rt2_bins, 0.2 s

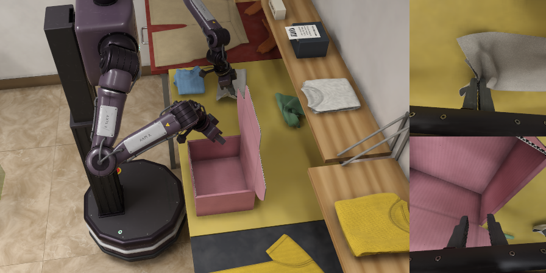R 378 -287 170, 51 12 -85, -43 89 -13, 31. L 509 65 55, 33 -4 -94, 23 97 4, 2. Base. Camera 153 -1335 1397, 11 65 -75, 98 -17 -1

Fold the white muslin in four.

0 128 128 128 128 128 128 184 130 138 140 122 129 126 246 128 128 128
